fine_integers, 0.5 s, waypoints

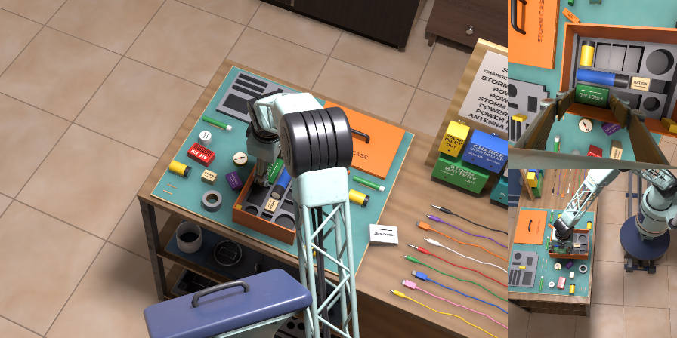R 793 265 876, 17 -4 -98, -96 23 -17, 91. Base. Camera -346 174 2612, 54 6 -84, 18 -98 4
79348,26457,87554,-18701,23797,-2100,9118,0,0,0

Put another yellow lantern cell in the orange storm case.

79317,26374,92110,-18783,23670,-2099,9117,4,-4,5
